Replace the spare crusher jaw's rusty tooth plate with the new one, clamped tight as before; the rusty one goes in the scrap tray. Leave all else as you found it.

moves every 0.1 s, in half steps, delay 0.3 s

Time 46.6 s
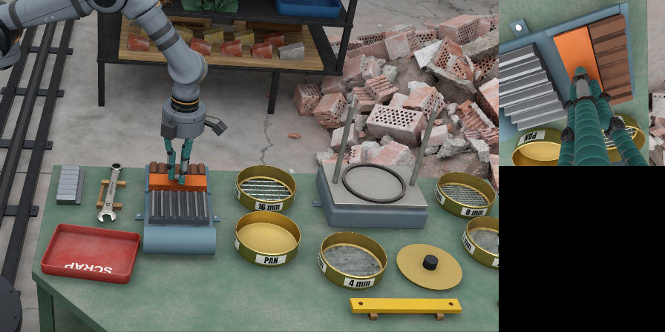C535 R488754597500600500448500586018e445641602

R500498502502388500500
R500498502502386500500
R500498502502386500500
R500498502502386500500
R500498502502384500500
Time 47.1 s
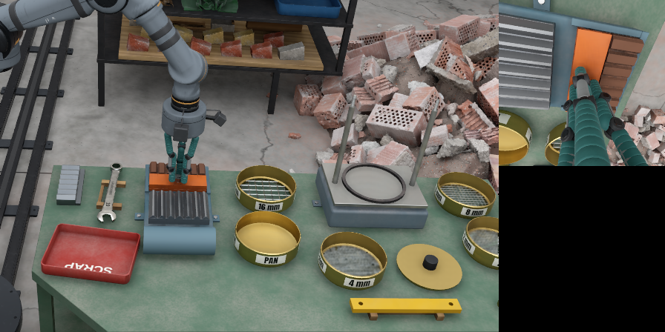C535 R488754597500600499406500533018e445640601

R500498500502384500500
R500498500504386501500
R500498500502386500500
R500498502502386500500
R500500502502386500500
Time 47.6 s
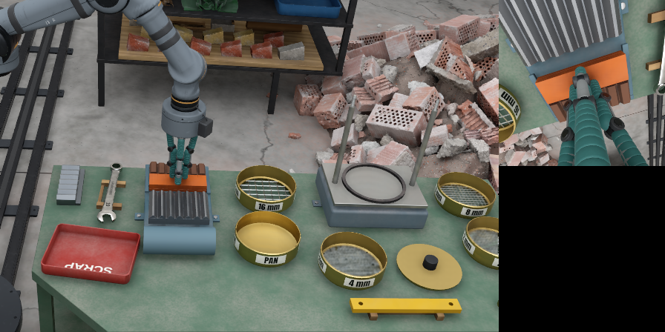C535 R488754597500600499427500432018e445640599

R500500500502386500500
R500500500502384500500
R498500500500384500500
R498500500500386500500
R500500500502386500500
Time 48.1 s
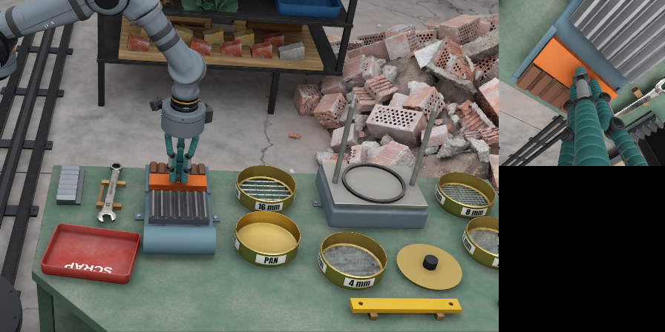C535 R488754597500600500526500403018e445640596

R500500500502386500500
R498500500500384500500
R498500500500384500500
R498500500500386500500
R498500500500386500500
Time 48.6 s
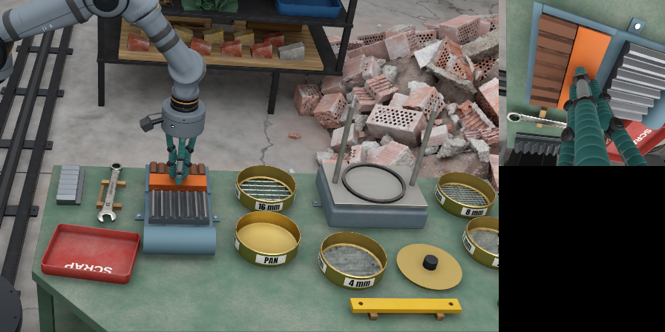C535 R488754597500600500599500489018e444640595

R500500500502386500500
R498500500502394502510
R498500500500434500508
R500500500500476500500
hold
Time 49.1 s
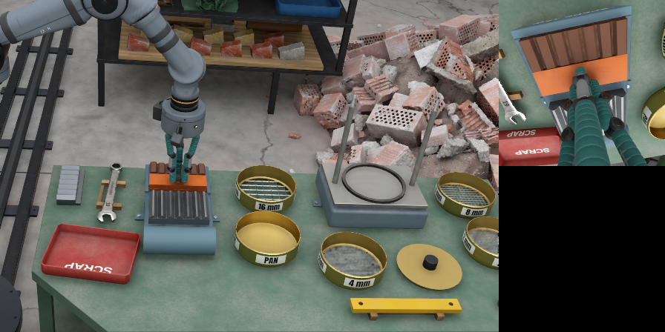C535 R488754597500600500565500576018e444641593

R502500500500508500500
R500500500500550500500
R500500500498592500500
R500500500498612500500
R500500500498614500500
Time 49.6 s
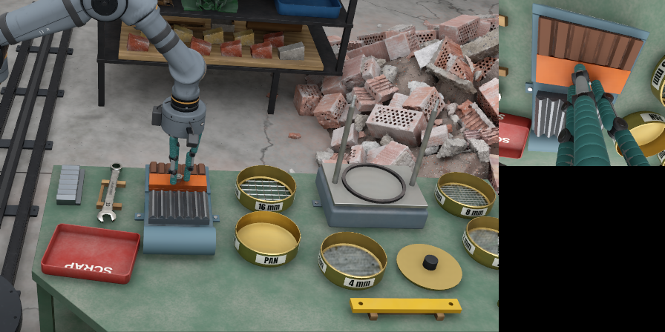C535 R488754597500600500555500584026e444641593

R500500500498616500500
R500500500498614500500
R500500500500616500500
R500500500500616500500
R500500500498614500500
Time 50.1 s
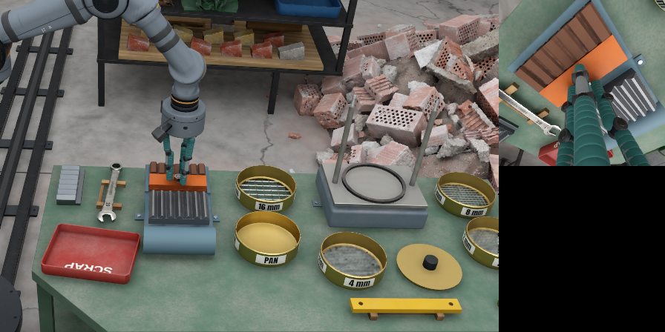C535 R488754597500600500599500483026e445640595

R500500500498614500500
R500500500498616500500e500500500
R500500500500616500500
R500500500500614500500
R500500500498614500500
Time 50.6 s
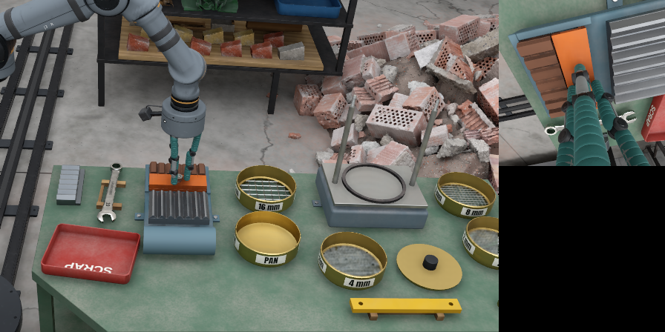C535 R488754597500600500541500409026e445640596

R500500502498614500500
R500498500498616500500
R500498500500616500500
R500500500500616500500
R500500500498614500500
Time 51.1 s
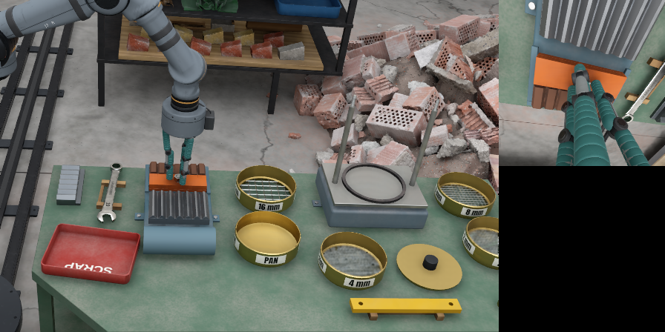C535 R488754597500600500438500422026e445639598

R500500500498614500500
R500500500498614500500
R500500500498616500500
R500500502498614500500
R500500502500606500500
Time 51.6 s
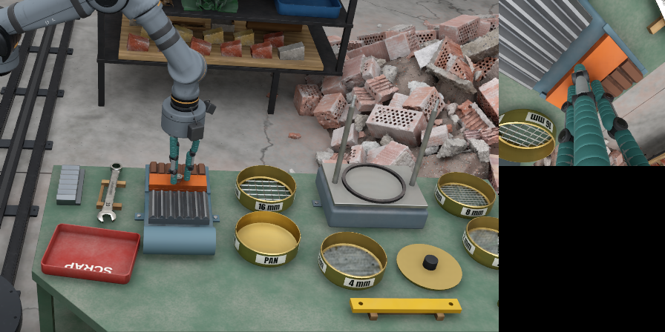C535 R488754597500600500402500519026e445639600

R500500500500568500500
hold
hold
hold
R500500500500500500488
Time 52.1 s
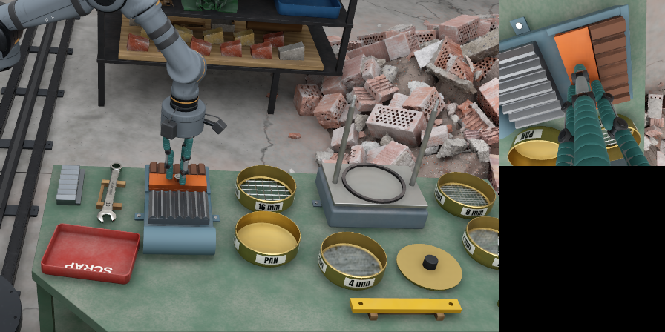C535 R488753597500600500449500586026e444640601

hold
hold
hold
R500500502
R500500502500500502492
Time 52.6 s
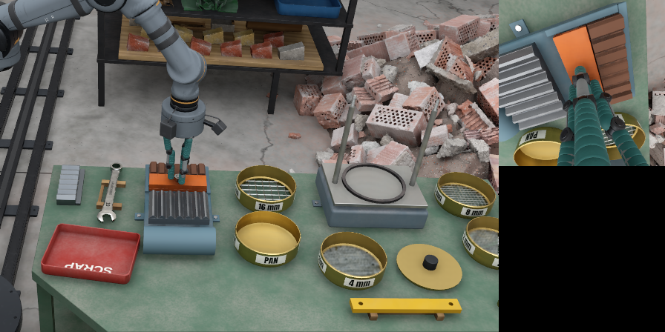C535 R488754597501600500449500586019e444640601

R500500502500492502500
R500500502500450500500
R500500502500408498504
R500500502502388500500
R500500502502386500500
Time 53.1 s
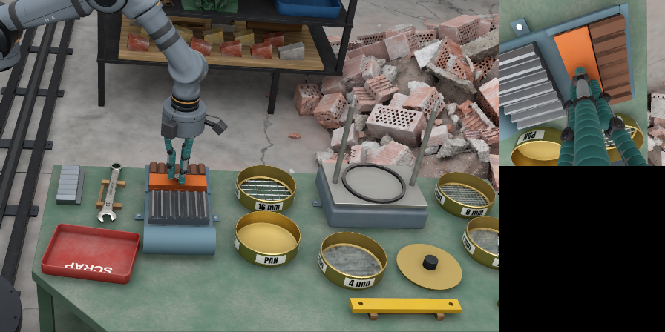C535 R488754597500600500436500577018e445640601

R500500502502386500500
R500500502502384500500
R500500500502384500500
R500500500502386500500
R500500500502386500500
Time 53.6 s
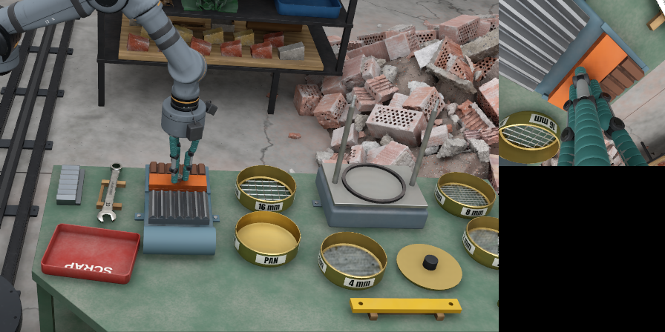C535 R488753597500600499402500480018e445639599

R500500502502386500500
R500500502502384500500
R500500500502384500500
R500500500502384500500
R500500500500386500500
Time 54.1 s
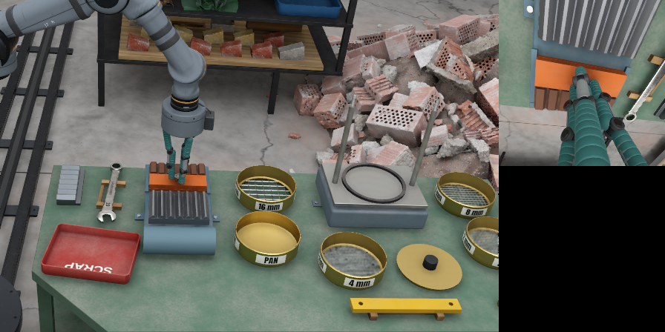C535 R488753597500600500483500401018e445639597

R500500500500384500500
R500500500502384500500
R500500500502386500500
R500500500500384500500
R498500500500384500500
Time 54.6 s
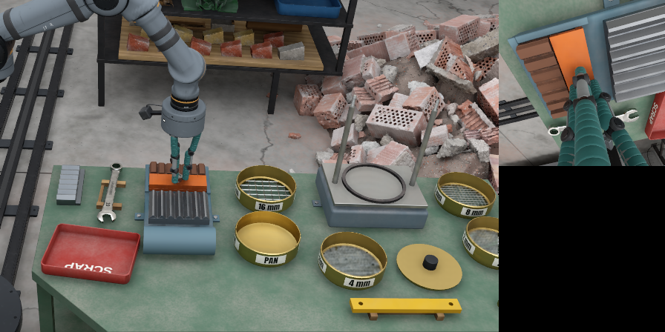C535 R488753597500600500573500431018e445640595

R498500500500386500500
R498500500500386500500
R498500500502384500500
R498500500502384500500
R498500500500394500510
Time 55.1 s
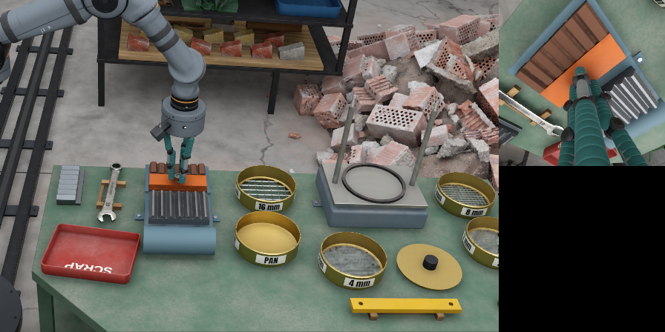C535 R488753597500600500594500533018e444640594

R498500500500434500508
R500500500500476500500
R502500500
R502500500500510500500
R500500500500550500500
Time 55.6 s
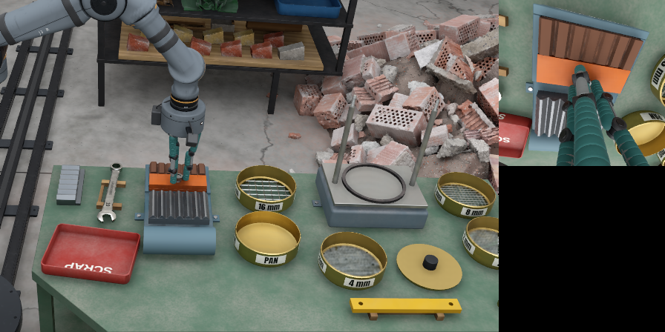C535 R488753597500600500548500588026e443641593

R500500500500592500500
R500500500498610500500
R500500500498614500500
R500500500498616500500
R500500500500616500500
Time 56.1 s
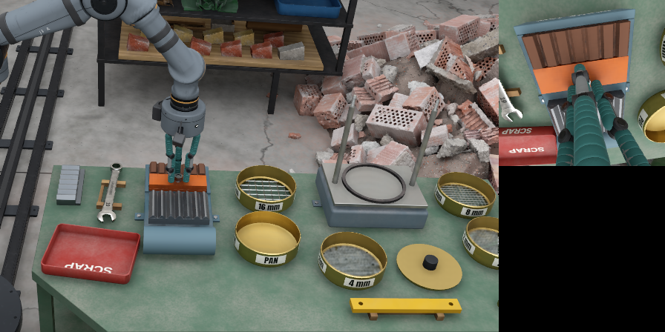C535 R488753597500600500588500548026e444641594

R500500500500614500500
R500500500500616500500
R500500500498616500500
R500500500498614502500
R500500500500614500500
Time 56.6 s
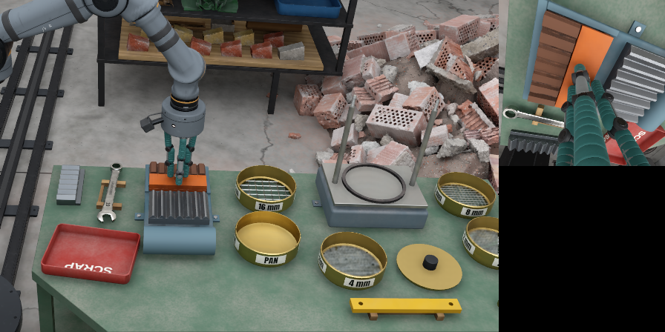C535 R488753597500600500583500444026e444640595

R500500500500616500500
R500500500498614500500
R500500500498614500500
R500500502498616500500
R500500500498616500500
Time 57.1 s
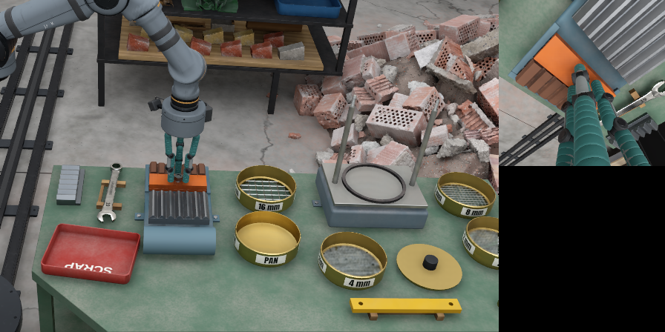C535 R488753597500600500488500401026e445639597

R500500500498614500500
R500500500500614500500
R500500500500614500500
R500500500498616500500
R502500502498616500500
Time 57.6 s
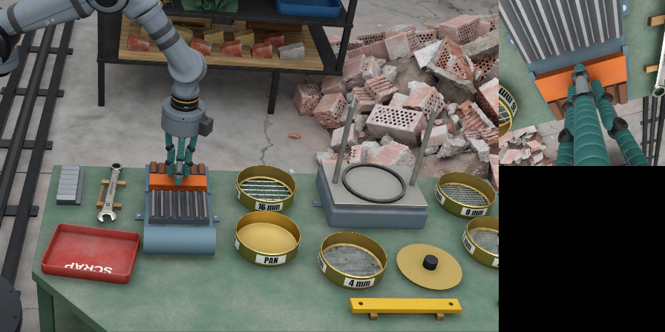C535 R488753597500600500407500464026e445639599

R502500500498614500500
R500500500498614500500e500500502
R500500500498608500500
R500500498500568500500
hold
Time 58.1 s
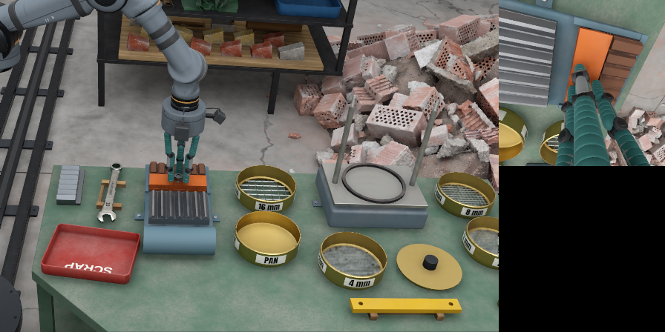C535 R488753598500600500425500566026e445640601

hold
R500500500500500500500
hold
R500500500500500500488
hold
hold
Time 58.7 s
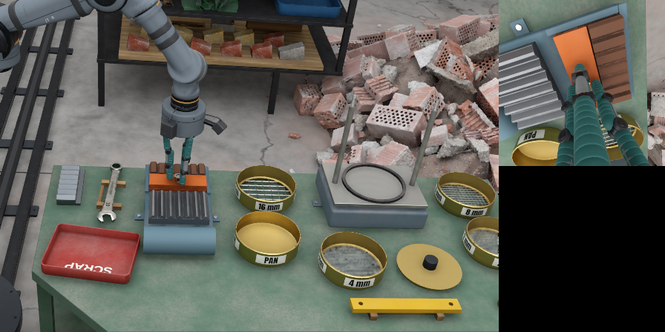C535 R488753597500600500448500586026e445640601

hold
hold
hold
R500500502500492500493
R500500502500450500504
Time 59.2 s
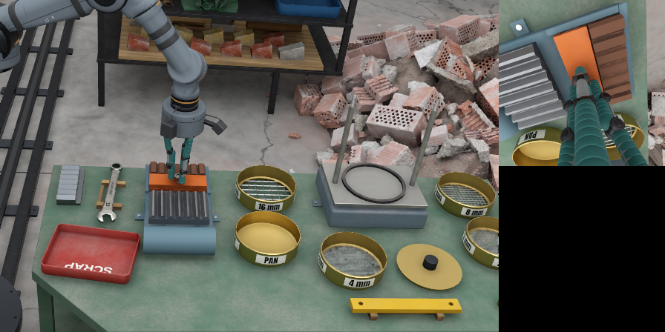C535 R488753597500600500448500586018e445640601

R500500502500406500500
R500500502502388500500
R500500502502384500500
R500500502502382500500
R500500502502384500500
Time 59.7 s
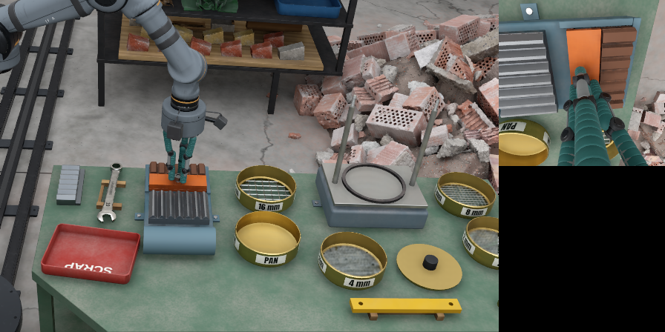C535 R488753597500600500415500552018e445640600

R500500502502384500500
R500500500502384500500
R500500500502384500500
R500500500502384500500
R500500502502384500500
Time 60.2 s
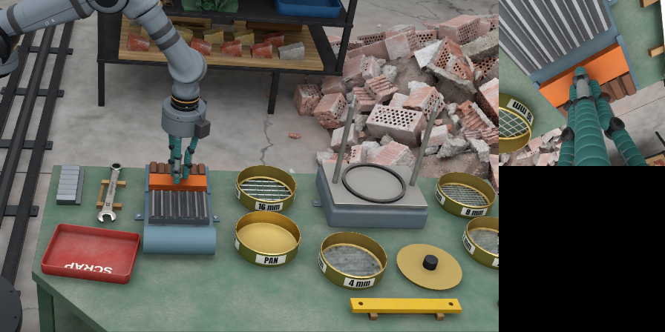C535 R488753597500600500421500438018e445639598

R500500502502384500500
R500500500502384500500
R500500500502384500500
R500500500500384500500
R500500500500384500500
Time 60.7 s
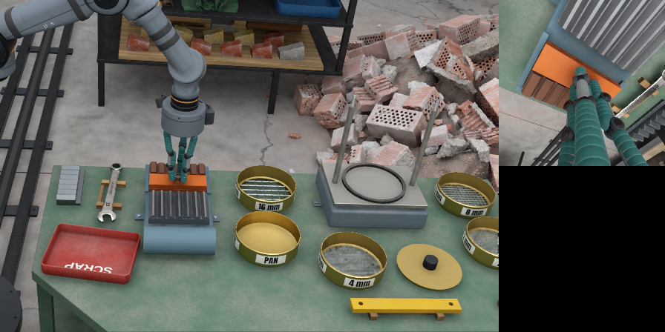C535 R488753597500600500509500400018e445639596

R500500500502384500500
R498500500502384500500
R498500500500384500500
R498500500500384500500
R498500500500382500500
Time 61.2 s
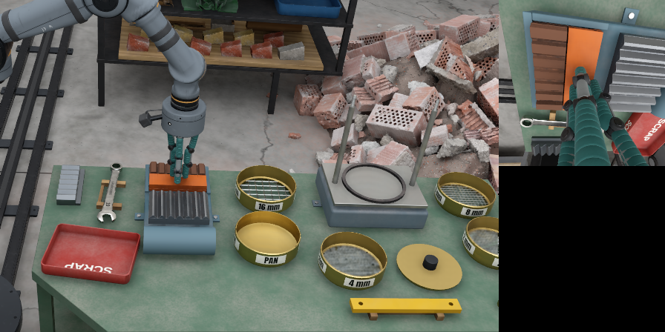C535 R488753597500600500593500463018e444640594

R498500500500392500500
R500500500500434500500
R500500500500476500500
hold
hold
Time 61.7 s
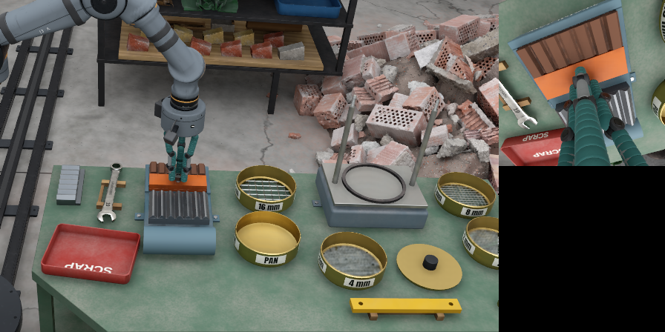C535 R488753597500600500578500563018e443641593

R498478500
R492460499500506500500
R468460496500520500500
R441472490500536502500
R417484487500552502500
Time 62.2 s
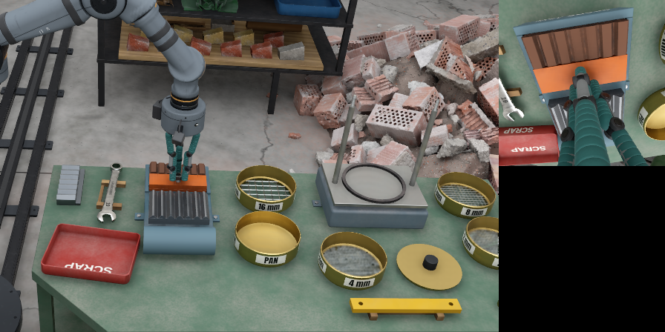C535 R488750597501600500577500564018e442637593

R405496485500558502500
R411516486500554502500
R429536488500544502500
R457564492500528502500
R480584497500514502500
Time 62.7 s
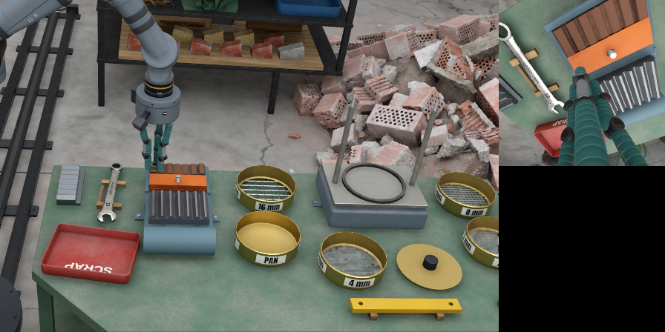C535 R468745594501600500596499527018e431625590

R494582499
R500564500
R500546500
R500530500500500498510
R500516500500500498509
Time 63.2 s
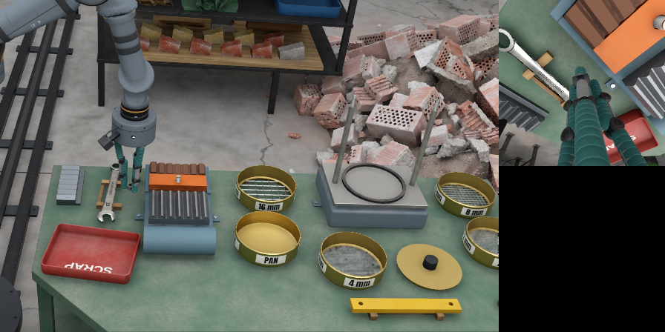C535 R460764593499600500600501509018e440637591

hold
hold
hold
hold
R500476500
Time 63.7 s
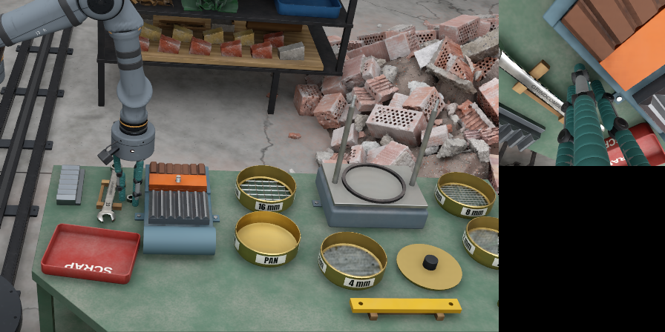C535 R460770593500600500600500509027e442640592

R500452500
R500430500
R502418502500506502500
R511422508500530502500
R520438513498556502540
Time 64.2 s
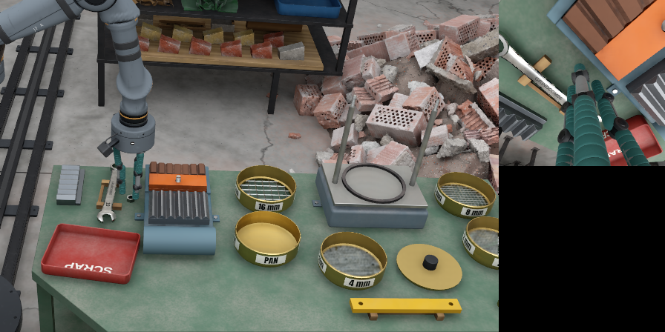C535 R460760593501600500600499509027e437632591

R530460518496580499540
R535478521496596499540
R537492523496604497540
R537500521496604497540
R537500523497606495540
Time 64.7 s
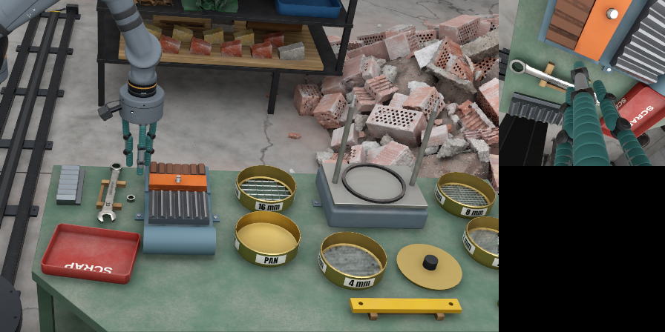C535 R466746597500600498588499453041e432624594

R537500523497604495540
R537500523497604495540
R535502521497604494540
R537500521497604494540
R535500521497600494534
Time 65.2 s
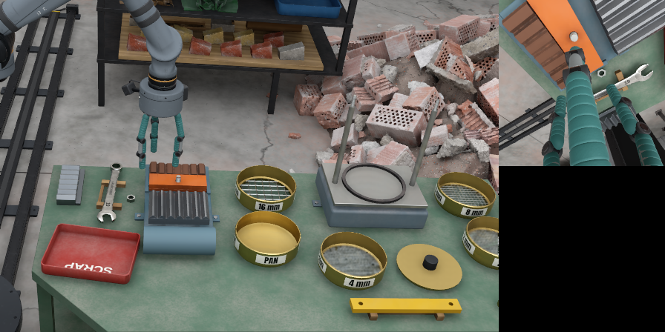C535 R476745603500600496509496400085e437629602

R534504521497592494500
R528510518497580494500
R518520513497554494500
R511526508499528496500
R504518503500512498500
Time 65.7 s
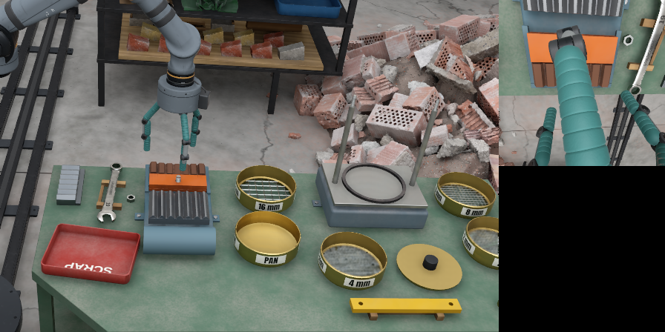C535 R485746608500600494427495432128e441634608

hold
hold
hold
R502520500
R502538498
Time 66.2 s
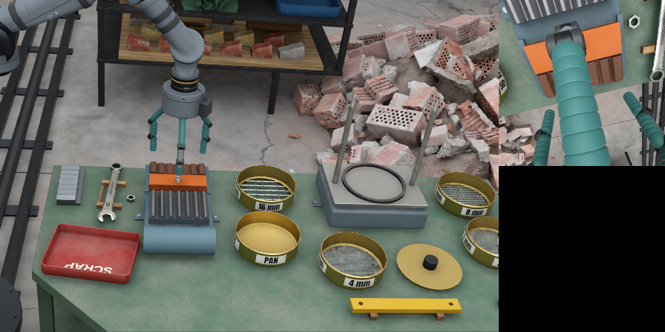C535 R487750609501600493418497442128e443637609

R500542500
R500532500
R499520496
R501508494502500500500
R501506494506500501500
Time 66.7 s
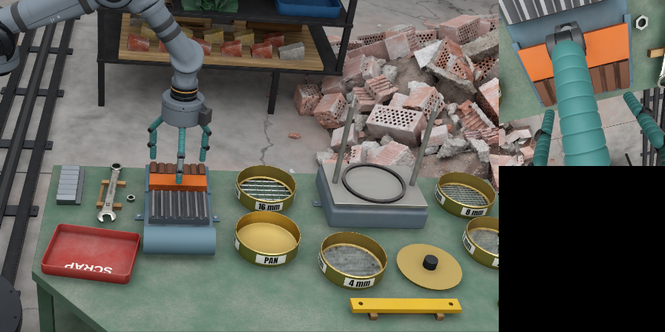C535 R487758609500600493418496442128e446642610

R501508496508500499500
R500510500508500499500
R500508500506500501500
hold
R500502500502500500472
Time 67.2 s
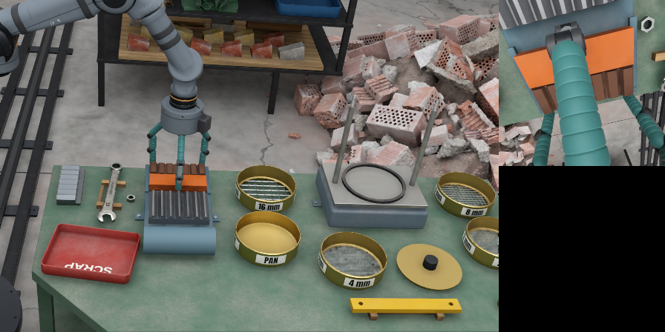C535 R487760608501600498419500442128e447643606

hold
R498498500
hold
hold
hold
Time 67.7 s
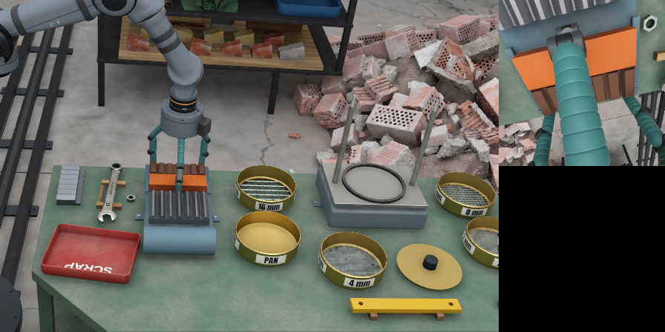C535 R487761608500600500419501442123e447644605

hold
R500480500
R500458500
R502438500
R501432496
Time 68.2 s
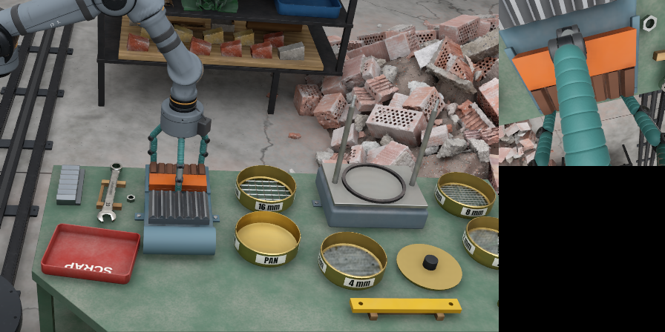C535 R487760608500600500419501442122e447643605

R494436483
R488454466
R482474443
R476486424
R471488415
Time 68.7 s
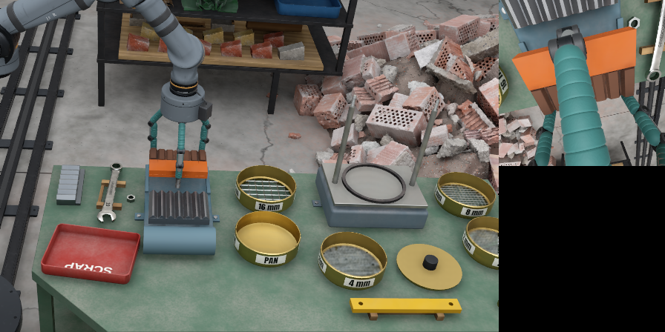C535 R486748605500600501419501442122e442634602

R471490415
R474492424
R478496436498498502500
R485508460
R490518485
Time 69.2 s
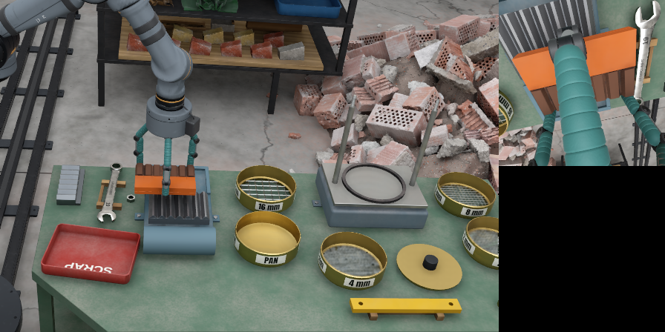C535 R479748583500600501419501442122e439631588

R496518499
R498520502498500498510
R498508500
hold
R498502500
